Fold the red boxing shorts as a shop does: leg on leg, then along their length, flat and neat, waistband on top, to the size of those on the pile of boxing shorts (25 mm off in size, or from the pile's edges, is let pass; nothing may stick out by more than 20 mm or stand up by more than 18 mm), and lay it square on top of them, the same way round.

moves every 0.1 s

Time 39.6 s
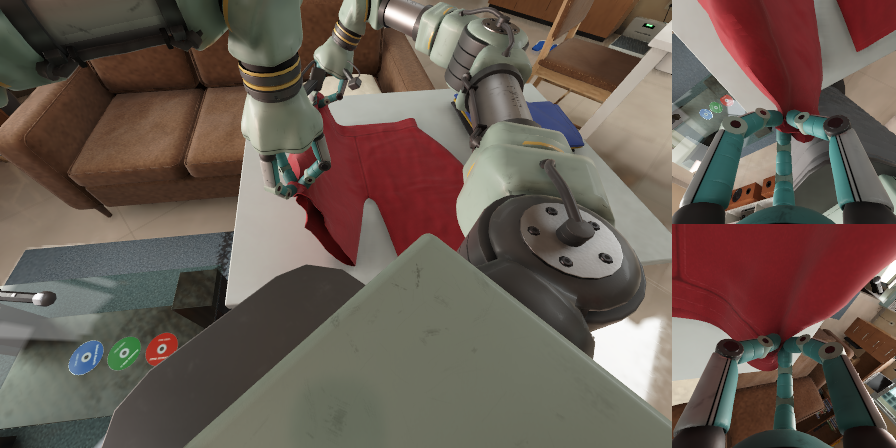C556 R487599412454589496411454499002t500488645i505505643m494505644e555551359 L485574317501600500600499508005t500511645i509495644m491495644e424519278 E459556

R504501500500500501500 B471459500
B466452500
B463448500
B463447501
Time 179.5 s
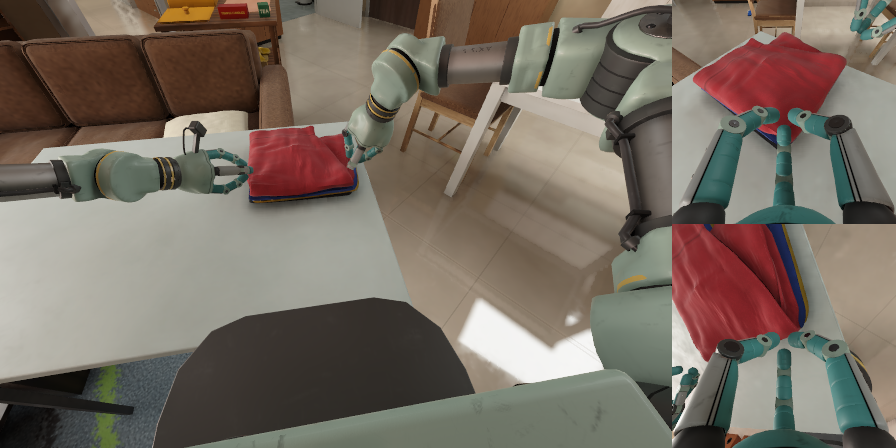C552 R510600378475594525561535429012t500486647i512507647m487507647e583529326 L448602369560550562579457457013t500514646i513493647m487493646e376540281 E491552

R481513510494501497500 L528507525497502503500
R484514509495501497500 L525509522497502503500
R487514507496501498500 L521510518
R492519504 L514515511499501502500
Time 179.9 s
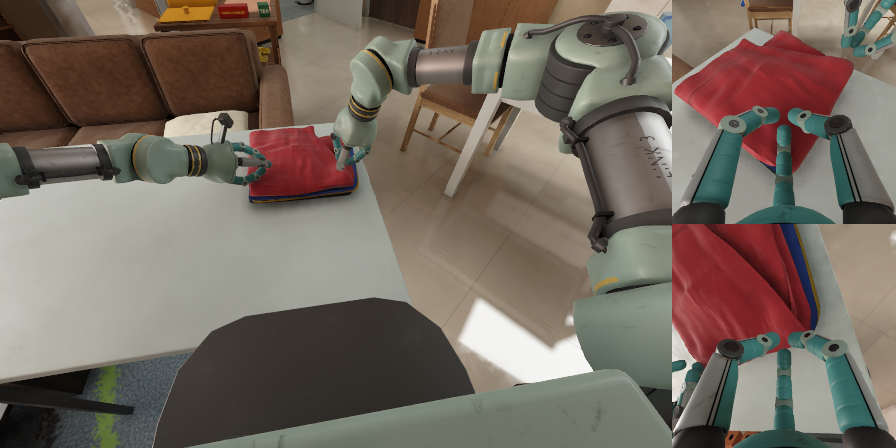C552 R505605381479596519562528427012t500486647i512507647m487507647e573532329 L456605378560554559580458457013t500514646i513493647m487493646e384544290 E491552

R496524501 L507521504
R500527499 L503525500
R500526499500500500500 L501524499500500500500
R501522499 L501521498
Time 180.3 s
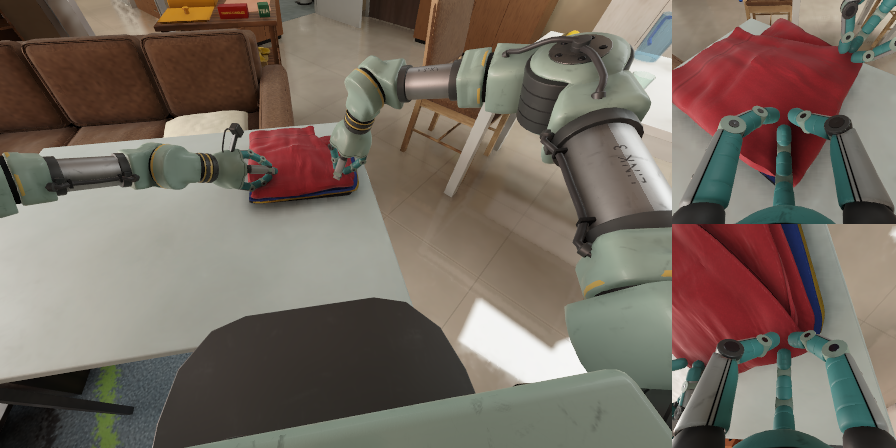C552 R504614382479596518562527426012t500486647i512507647m487507647e571537330 L458613379560555558580458457013t500514646i513493647m488493646e386550292 E491552

R500518499 L501516498
R501511499 L501510498
hold
L501503498m494497503
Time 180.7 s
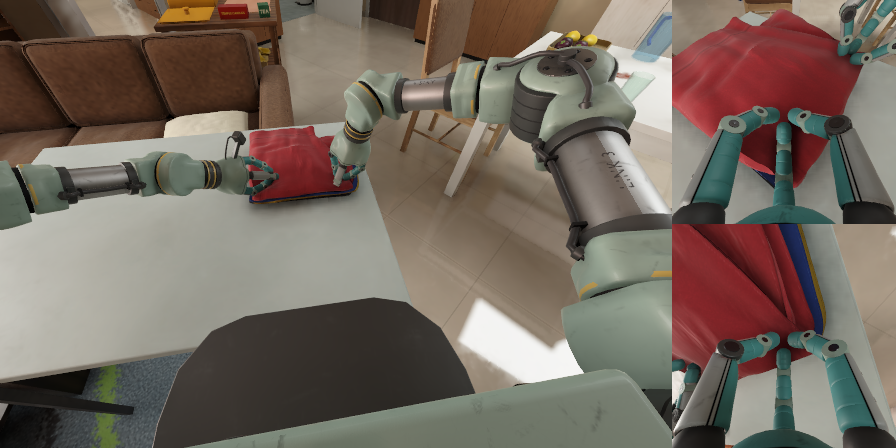C552 R504618382479596518562527426012t500486647i512507646m488507646e570540331 L458616380560555558580458457009t500514646i513493647m492496644e386554293 E491552

Ri501501500 Lm493496503
Lm492495504
Lm491495504
Lm490494504
Lm490494504
Ri500501501 Lm489494504
Rm499501501 Lm489494504
Rm499502501
Lm489493504
hold
R500497499 L501499497m488493503
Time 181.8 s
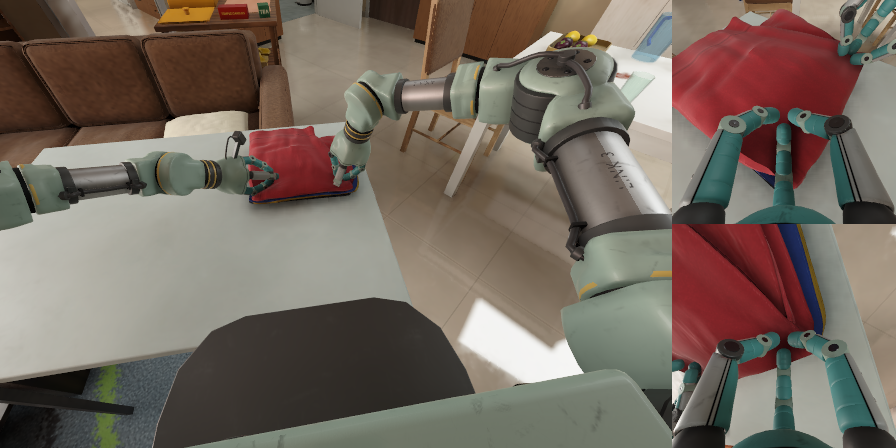C552 R504618382479596518562527426012t500486647i512507647m488507647e570540331 L458616380560555558580458457012t500514646i513493647m489494647e386554293 E491552

R500486499 L501488497
R500476499 L502477499
R501473498501500500500i501501500 L503471503
R502476497 L506471508
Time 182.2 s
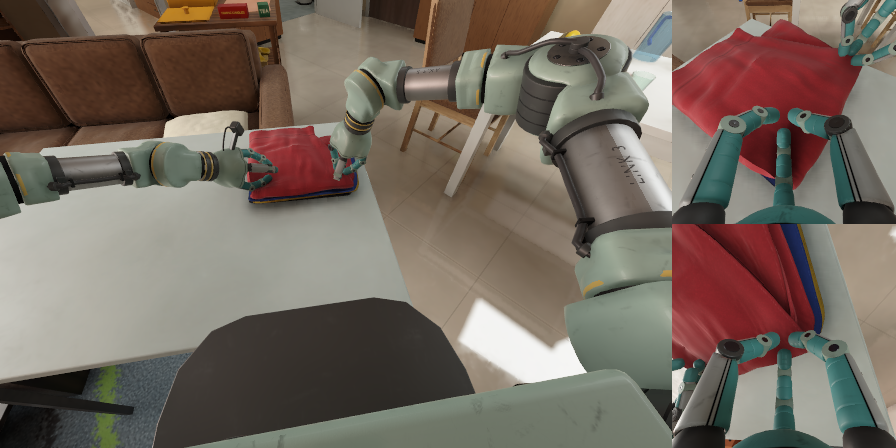C552 R504612382479596518562527426013t500486647i513508647m487508647e571537330 L458610380560555558580458457019t500514646i513493647m480488649e386550292 E491552

R503480496502500501500i500499500m500499500 L508475515500499500500m497499501
R504481496503499502500i500499500 L511480520500497500500m504502499
R506482496503499502500 L513485524501495500500m508505498
R507482496504499502500 L514490526500493500500m508505498
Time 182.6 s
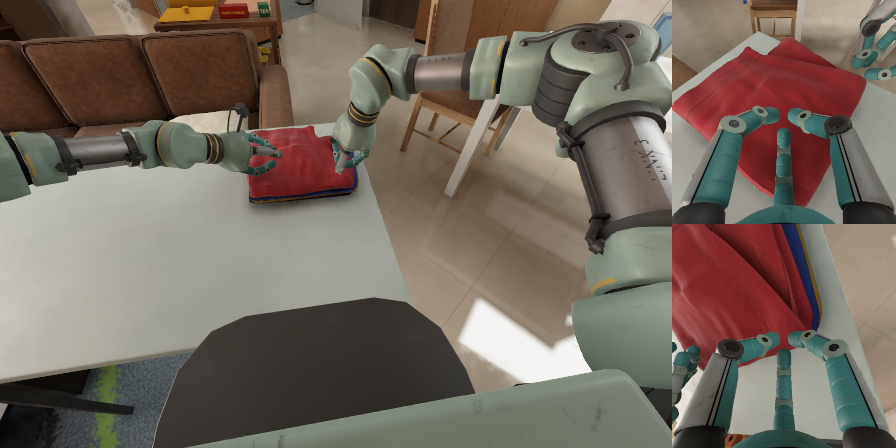C552 R505606381477595521562530427013t500486647i513507647m487507647e574533329 L461604387558555560581458459016t500514646i513493647m483490648e390546296 E491552

R508484495504500502500 L515493529501491500500m506503498
R509486494505500502500 L516494531500491500500
R510487493505499503500 L517495532501491500500
R512488492505499503500 L517496532501492500500
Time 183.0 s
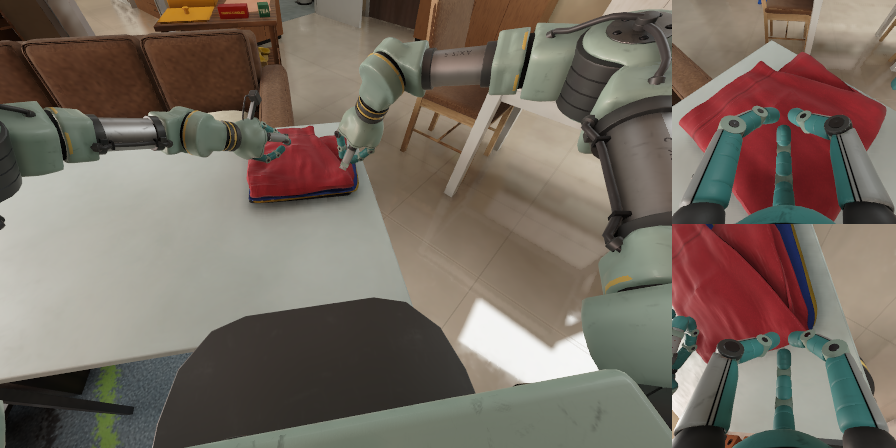C552 R508602380475593526561536430013t500486647i513507647m487507647e579531327 L466603398552555565585458468013t500514646i513493647m487492647e401542303 E491552

R514489491505499503500 L517500532501494501500
R515489490505499503500 L516502531
R517490489505499503500 L514506528500498500500
R518491489505499503500 L511510522
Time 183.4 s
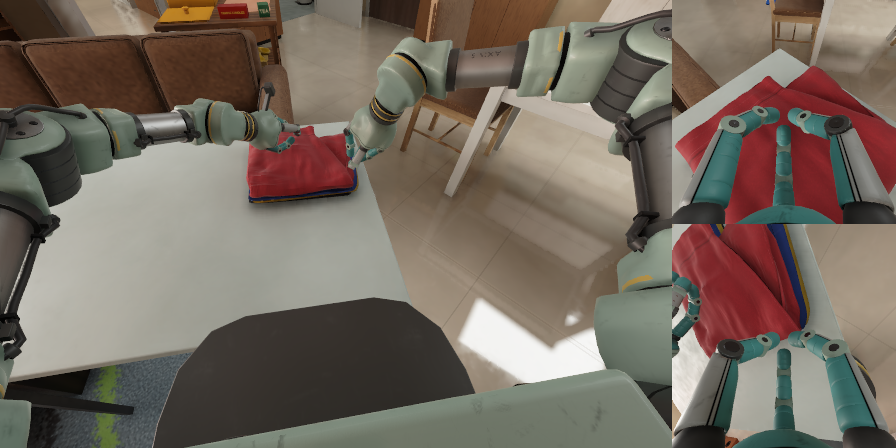C552 R512599377471591531561542433013t500486647i513507647m487507647e588529324 L471604409549555568586459471013t500514646i513493647m487492647e411547308 E491552

R519492488505500503500 L507517513
R519493487505500503500 L504522505
R519494487505499502500 L501524500
R519495487505499502500 L500522498
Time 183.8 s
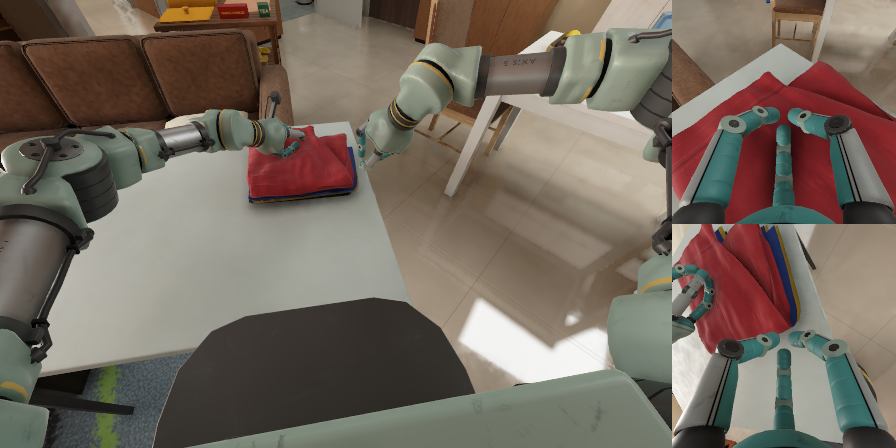C552 R519597373468588536560548435013t500486647i513507647m487507647e597529320 L472612412549555568586458471013t500514646i513493647m488493646e415557310 E491552

R519496488505499502500e522501487 L499518498
R518497489504500502500 L499514497
R516498490503500502500 L500510497m497498502
R513499491502500501500 Lm494497503
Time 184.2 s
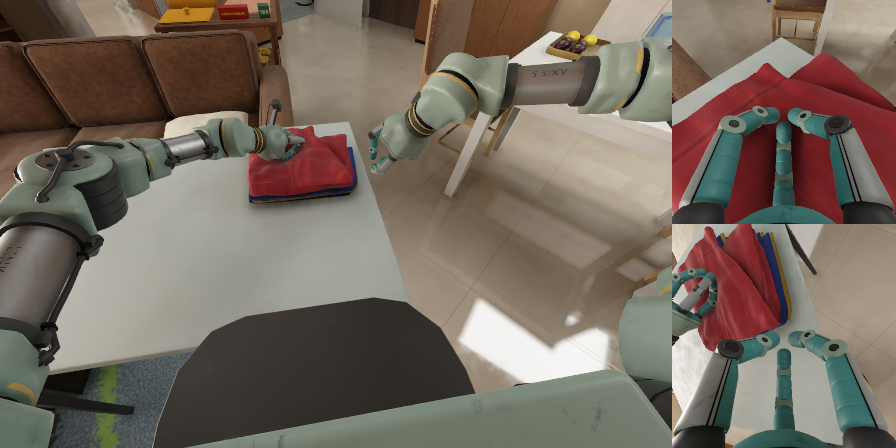C552 R525596371466585540559552438013t500486647i513507647m487507647e604530316 L472615412549555568586459471009t500514646i513493647m493496644e416561310 E491552

R508499494 Lm492496503
R504499497501499500500 Lm491495503
Lm490494504
Lm490494504
